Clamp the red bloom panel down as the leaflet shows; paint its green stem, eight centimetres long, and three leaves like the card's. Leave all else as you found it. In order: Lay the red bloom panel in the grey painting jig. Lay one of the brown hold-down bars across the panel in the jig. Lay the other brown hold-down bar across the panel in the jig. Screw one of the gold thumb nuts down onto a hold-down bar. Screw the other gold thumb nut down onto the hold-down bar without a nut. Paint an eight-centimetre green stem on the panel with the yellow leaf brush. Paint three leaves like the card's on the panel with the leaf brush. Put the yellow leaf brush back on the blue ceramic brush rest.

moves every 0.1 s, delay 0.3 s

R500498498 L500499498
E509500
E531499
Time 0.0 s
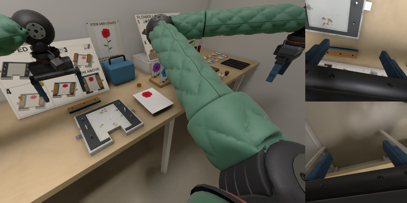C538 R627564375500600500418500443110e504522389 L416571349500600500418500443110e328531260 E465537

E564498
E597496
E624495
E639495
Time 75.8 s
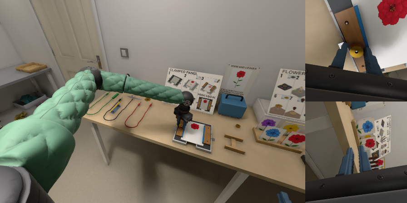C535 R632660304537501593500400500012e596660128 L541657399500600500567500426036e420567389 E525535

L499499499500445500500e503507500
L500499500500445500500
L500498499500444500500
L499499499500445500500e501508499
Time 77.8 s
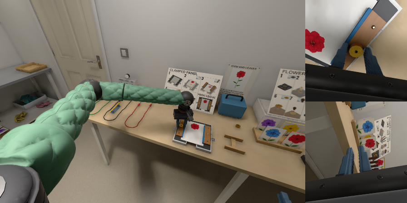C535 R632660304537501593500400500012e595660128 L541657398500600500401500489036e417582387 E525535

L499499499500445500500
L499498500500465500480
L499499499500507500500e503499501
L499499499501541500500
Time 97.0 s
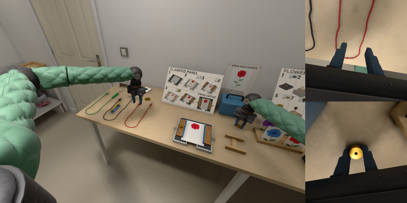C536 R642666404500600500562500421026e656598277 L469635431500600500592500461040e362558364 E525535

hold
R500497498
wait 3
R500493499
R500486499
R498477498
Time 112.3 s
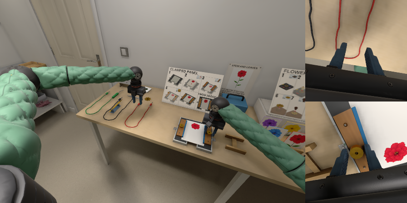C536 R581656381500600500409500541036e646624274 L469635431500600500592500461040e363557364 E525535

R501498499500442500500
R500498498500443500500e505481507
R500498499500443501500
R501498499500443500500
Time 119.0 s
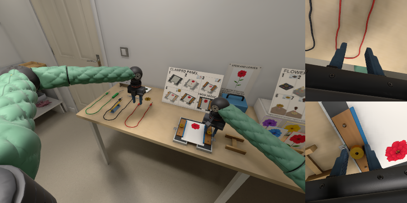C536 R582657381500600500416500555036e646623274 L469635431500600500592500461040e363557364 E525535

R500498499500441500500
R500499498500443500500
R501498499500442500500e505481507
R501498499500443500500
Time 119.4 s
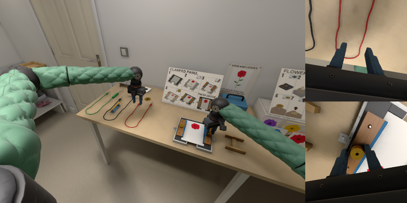C536 R581657381500600500407500463036e651614275 L469635431500600500592500461040e363558364 E525535

R500498499500441501500
R500499499500441501500
R500498499501443500500
R500497499501442500500e501484508
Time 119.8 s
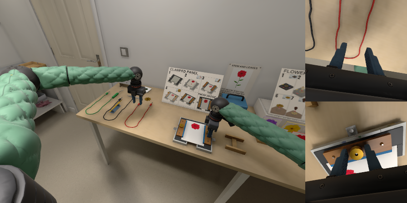C536 R582657381500600500456500410036e654606277 L469635431500600500592500461040e363558364 E525535

R500499498500442500500
R501498499500442500500
R500499498500445500500
R501498499500445500500
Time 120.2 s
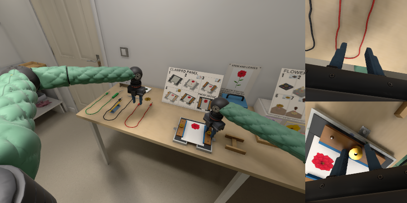C536 R581657381500600500548500412036e656600278 L469635431500600500592500461040e363558364 E525535

R501499499500445500500
R500498499501462500480e499493505
R500498498501502500500
R500499498500539501500
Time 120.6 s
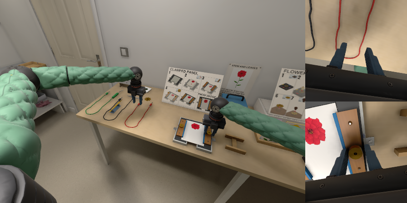C536 R581657381500600500598500478036e657594279 L469635431500600500592500461040e363558364 E525535

R502499499500555501500e494513502
R502499499500557500500
R502499499500558500500
R502499499500557500500
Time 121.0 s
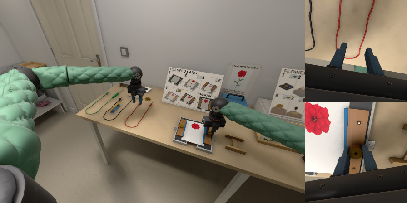C536 R581657381500600500599500484027e658594279 L469635431500600500592500461040e363557364 E525535

R502499499500558500500
R502499499500560500500e492516501
R502499498500559500500
R502499498500560500500
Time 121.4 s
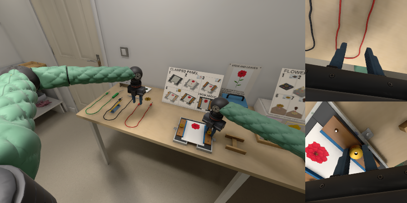C536 R581657381500600500556500417027e656599278 L469635431500600500592500461040e363557364 E525535

R502499498500559500500
R502499498500559500500
R502499498500559500500e490517502
R502499498500558500500
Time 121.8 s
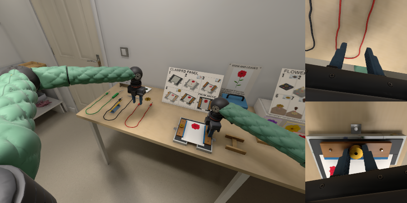C536 R581657381500600500474500404027e654606276 L469635431500600500592500461040e363557364 E525535

R502499498499559500500
R502499498499559501500
R502499498500559500500
R502499498500558500500e486520501
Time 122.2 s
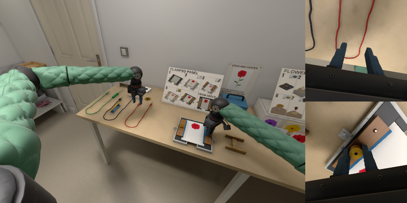C536 R581657381500600501410500457027e651613275 L469635430500600500592500461040e363557364 E525535

R502499498500559500500
R502499498500560500500
R502499498500560500500
R502499498500559500500e480524500
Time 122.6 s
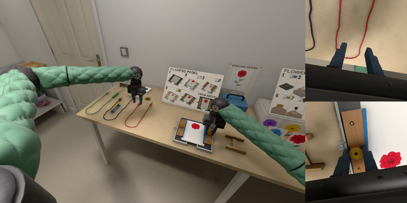C536 R581657381500600500408500539027e647622274 L469635430500600500592500461040e363557364 E525535

R502499498500561500500
R502499498500562500500
R502499498500563500500e473527501
R501499498500562500500
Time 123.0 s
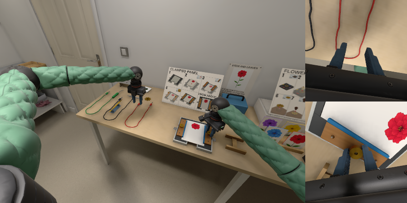C536 R581657381500600500470500595027e641632272 L470635430500600500592500461040e363557364 E525535

R501500499500556500500
R501500499500534500500e482514503
hold
hold
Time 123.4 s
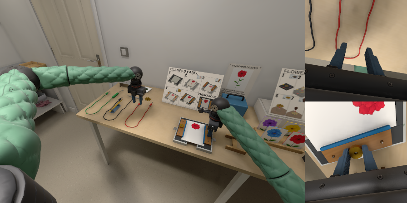C536 R582657381500600500556500583027e630644271 L470635431500600500592500461040e363557364 E525535

R501499499
hold
hold
hold
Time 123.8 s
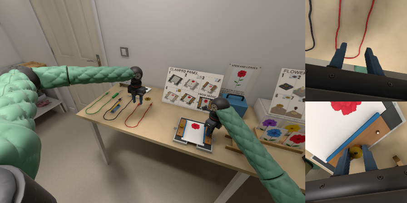C536 R581657381500600500578500563027e626647272 L470635431500600500592500461040e364557364 E525535

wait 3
R500499499
hold
R500499499500493500510
R501499499500471500509
R501499499501450500500e523476505
R501499499501440500500
R501498499500440500500
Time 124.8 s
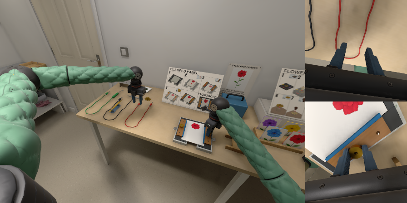C536 R581657381500600500576500565027e627647272 L469635431500600500592500461040e363557364 E525535

R500498499500439500500
R500498499500438501500e518472507
R501498498500441501500
R501498499500443500500
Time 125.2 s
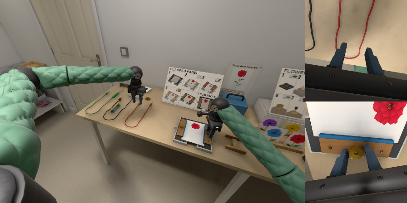C536 R581657381501600500494500600036e637636272 L469634431500600500592500461040e363557364 E525535

R500499499500443500500
R500498499500442500500e510477508
R501498499500441500500
R501498498500442500500
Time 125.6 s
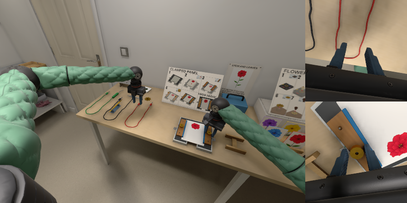C536 R582657381500600500420500560036e645626273 L469634431500600500592500461040e363557364 E525535

R500498498500443501500
R500498499500442500500
R500499499500441500500e505481508
R500498499500441500500
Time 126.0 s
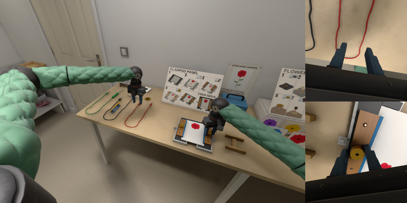C536 R581657381500600500402500479036e650616275 L469634431500600500592500461040e363557364 E525535

R501498499500443500500
R500498499500443500500
R500498499500443500500
R500498498500443500500e502483507
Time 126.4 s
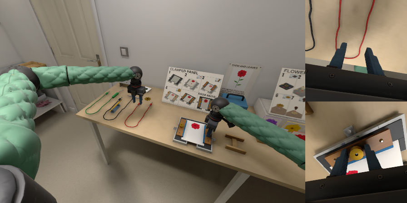C536 R581657381500600500453500412036e653608276 L469634431500600500592500461040e363557364 E525535

R501498498500442500500
R500498499500443500500
R500499499500443500500
R500498499500443501500
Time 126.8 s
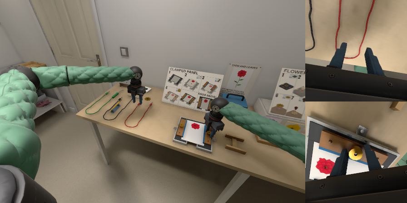C536 R581657381500600500535500406036e655601278 L469634431500600500592500461040e363557364 E525535

R501498499500445501500
R501499498501445500500e499490506
R501498499501453500480
R500498498500490500500
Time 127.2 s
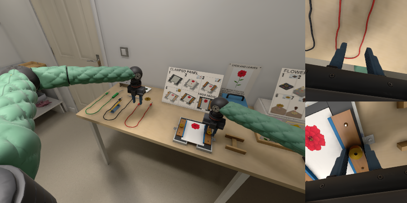C536 R581657381500600500593500463036e657595279 L469635431500600500592500461040e363557364 E525535

R500499499500530500500
R501499499500551500500e495511502
R502499499500556500500
R502499499500557500500
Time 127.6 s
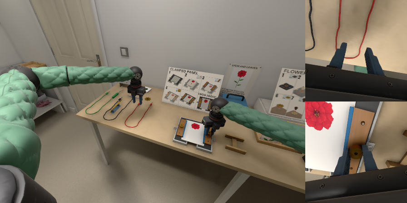C536 R581657381500600500600500500026e658592280 L469635431500600500592500461040e363557364 E525535

R502499499500559500500
R502499499500560500500
R502499499500558500500
R501499498500559500500e492516501
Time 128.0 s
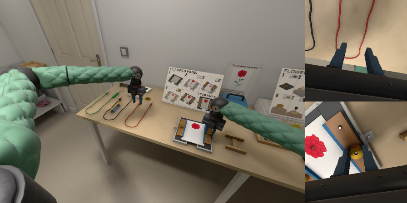C536 R581657381500600500569500427026e657596279 L469634431500600500592500461040e363557364 E525535

R501499498500559500500
R501499498500558500500
R501499498500558500500
R501499499500558500500e490517502
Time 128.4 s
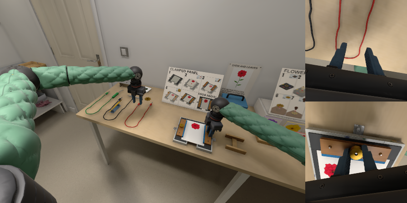C536 R581657381500600500490500400025e655603277 L469634431500600500592500461040e363557364 E525535

R501499499500558500500
R501499499500559500500
R501499499500559500500
R502499499500559500500
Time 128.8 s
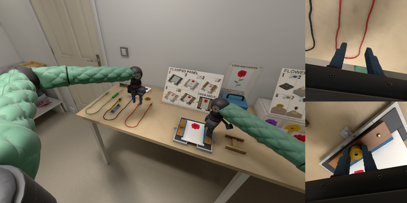C536 R581657381500600500426500433025e653610276 L469634431500600500592500461040e363557364 E525535

R502499499500559500500e486520501
R502499499500559501500
R502499499500559500500
R502499499500558500500
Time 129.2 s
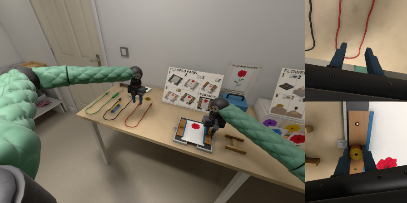C536 R581657381500600500403500523025e649619274 L469634431500600500592500461040e363557364 E525535

R502499499500558500500e482522501
R502499499500559500500
R503499499500560500500
R503499499500561500500e476525501
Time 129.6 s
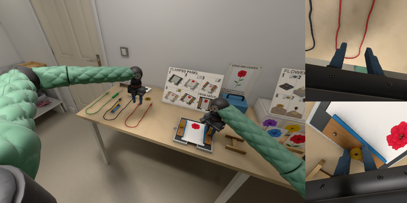C536 R581657381500600500454500589025e643628273 L470635431500600500592500461040e363557364 E525535

R500498498500495500500
hold
hold
hold
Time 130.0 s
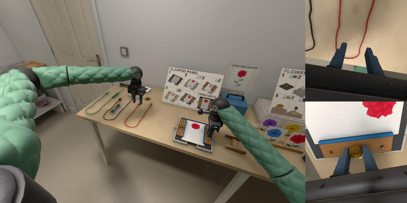C536 R582657381500600500531500595027e635638272 L470634431500600500592500461040e363557364 E525535

hold
R498499498500507500500e503492505
R498499498500516500500e510482507
R499499499500520501500e513478507
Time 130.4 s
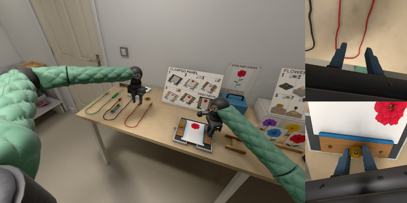C536 R581657381500600500503500600025e638635272 L469635431500600500592500461040e363557364 E525535

R499499499500519501500e512478507
R500499499500513500500
R501498498500506500513
R500498498
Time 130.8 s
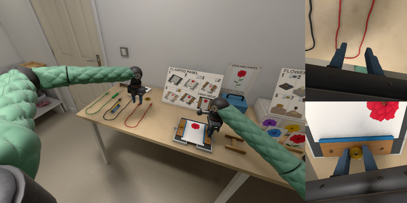C536 R581657381500600500523500597027e642629273 L469634431500600500592500461040e363557364 E525535

hold
hold
hold
hold
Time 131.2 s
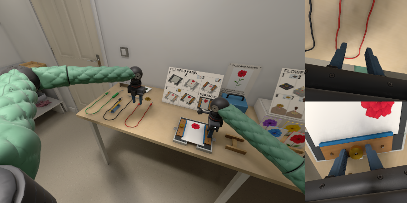C536 R581657381500600500531500595040e644626273 L469635431500600500592500461040e363557364 E525535

R500494499
R501487499e499493507
R502477501e501489509
R506469503501501501500e501488510
R514465509502504503500e502488509
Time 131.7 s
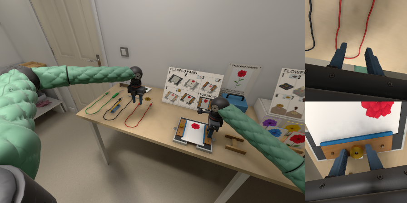C536 R581656381500600500531500595040e644626274 L469635431500600500592500461040e363557364 E525535

R524465516503507505500
R534465525505510507500
R540467529507512508500
R545467532508513508500
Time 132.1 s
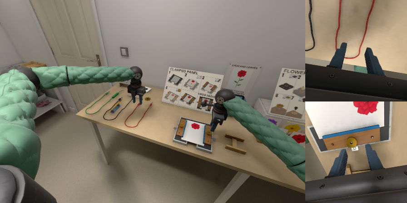C536 R585643384497600502535499594040e647621276 L469634431500600500592500461040e363557364 E525535

R545468532508513508500e503486506
R545467533509513507500
R544467532509512506500
R544468532510512506500
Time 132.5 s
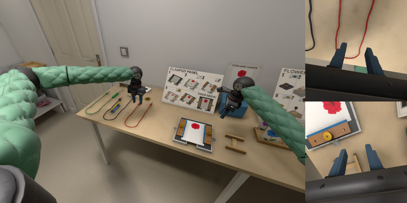C536 R602630397487598513551496586040e649616276 L469634431500600500592500461040e363557364 E525535

R546466533510513506500
R547467533510513506500e498483515
R546467533510513505500e497481516
R546466533511514504500e495481517
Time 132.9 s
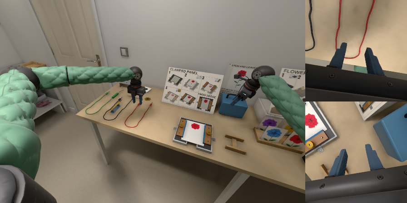C536 R618618410481595526565492576040e650610278 L469635431500600500592500461040e363557364 E525535

R546465533511514504500
R545467532511512503500
R541471529510511502500
R530478521508509501500
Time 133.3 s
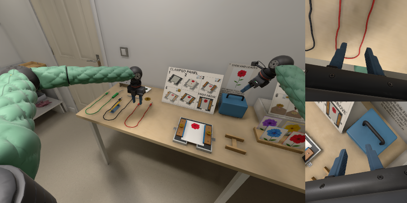C536 R640603426481587545580488558040e650603283 L469635431500600500592500461040e362558364 E525535

R520484513506506501500
R510492505503503500500
hold
hold
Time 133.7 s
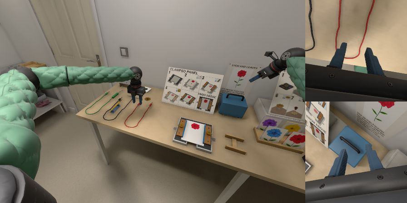C536 R655592437485581557588485545040e649596288 L469635430500600500592500461040e362557364 E525535

hold
hold
L497499499501494499510
L492499499501486499500
L485499499501475498500
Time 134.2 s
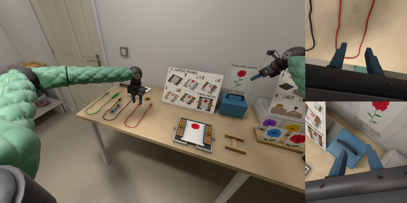C536 R657591438486580559589484543040e648595289 L469635430500600500592500461040e362557364 E525535

L480499500502466496500
L475500500502459496500
L474500500501457496500e486501489
Re496495507 L473500501500454495500e486500488
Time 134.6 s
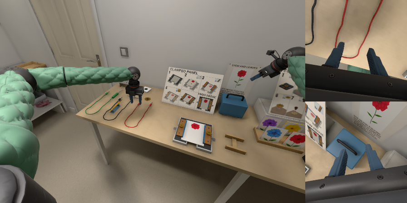C536 R657591438486580559589484543040e648595289 L467635431501600501597499474050e359558361 E525535

R501499499 L473499501500454495500
L473499500500454495500
L472500500500454495500
L471499501500455494500
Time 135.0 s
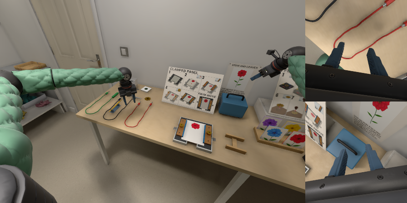C536 R657591438486580559589484543040e649595289 L455635432506600505591492542050e350558354 E525535

L472499501499456494500e488499488
L472499500499454493500
L473498500499454493500
L471499500499454493500
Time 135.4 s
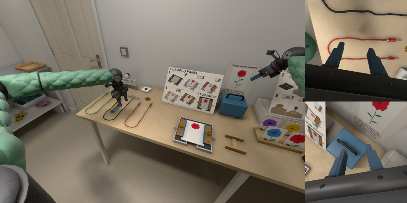C536 R657591438486580559589484543040e649594289 L443636432509599510544487589050e342560345 E525535

L472498500499456493500
L471498500500455492500
L471498500500455491500
L473498500500458491500
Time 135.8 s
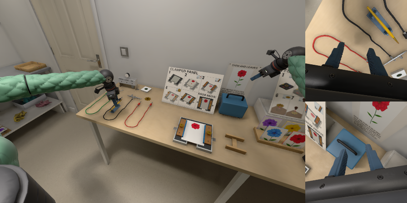C536 R657591438486580559589484543040e649594289 L431636433510598515478487597050e335559337 E525535

L475498500499462492500
L481498499499471494500
L488498499500481496500
L495497499500490498500
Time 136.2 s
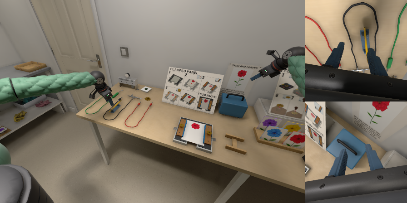C536 R657591438486580559589484543040e649594289 L419636434511597522423494564050e329559328 E525535

hold
L500498499
hold
hold
